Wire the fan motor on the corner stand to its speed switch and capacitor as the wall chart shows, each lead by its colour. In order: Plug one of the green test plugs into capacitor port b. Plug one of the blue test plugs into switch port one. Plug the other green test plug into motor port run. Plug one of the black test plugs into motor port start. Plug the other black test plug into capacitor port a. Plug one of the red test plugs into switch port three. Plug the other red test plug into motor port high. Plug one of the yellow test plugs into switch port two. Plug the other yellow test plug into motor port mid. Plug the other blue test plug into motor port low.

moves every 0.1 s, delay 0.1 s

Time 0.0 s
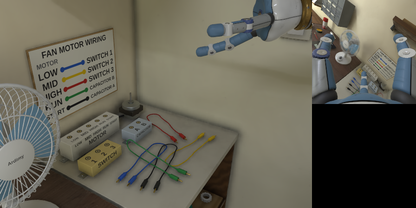C526 R519515375400506500500497600142t500418647i571541647m429541647e629497311

hold
R499501501t500506500i495497500m505497500
R497503501501500499500t500512500i490494500m510494500
R491509502504500497500t500511500i490494500m510494500
R484517504508500494500t500509499i491495499m509495499
R476529505513499489500t500506500i491495500m509495500
R471540505517498485500t500505500i490495500m510495500
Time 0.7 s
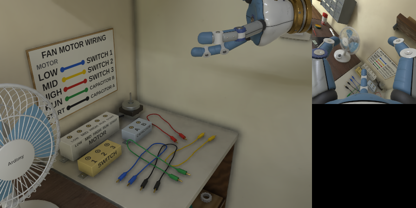C526 R516520376401511500499491600121t500431647i559534647m441534647e626496313

R468549505521497481500t500506500i490494500m510494500
R466556505524496479500t500507500i490494500m510494500
R467560503525494477500t500508500i490494500m510494500
R470561501525492476500t500508500i490494500m510494500
R477560498524490476500t500508500i490494500m510494500
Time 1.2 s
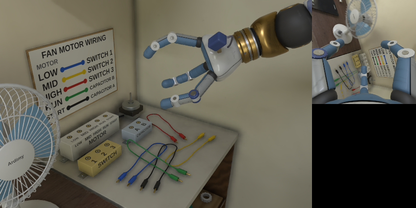C526 R499547379410544504483456588092t500441647i544526647m456526647e610491323

R485560495522488476500t500508500i490494500m510494500
R492561491521487476500t500508500i489494500m511494500
R496561489520486476500t500511500i489494500m511494500
R499557488517485477500t500512500i489494500m511494500
R501553488515485478500t500512500i489494500m511494500
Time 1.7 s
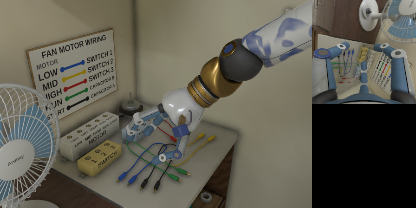C526 R492581376436576511442442558059t500455647i529517647m471517647e591491332

R504544490512487481500t500512500i495497500m505497500
R506532491508490486500t500513500i495497500m505497500
R506520493505494491500t500513500
R505511496503497495500t500505498i490494496m510494496
Rt500516492i477487486m523487486
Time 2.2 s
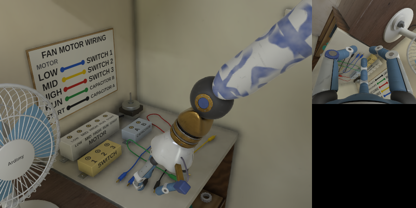C526 R494602370457589516417455532031t500475647i519511647m481511647e577493334

R501501500500500499500t500504499i497498498m503498498
Rt500499503i508505504m492505504
Rt500494504
hold
B503499496
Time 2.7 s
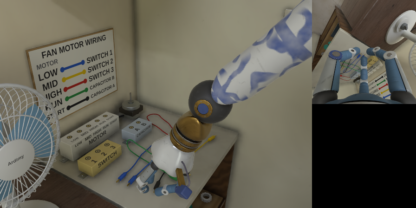C526 R495604370459590516416456531021t500480646i515509646m485509646e576494334

Rm499500500 B509496487
B518491474
B527487461
B534483451
B538481444
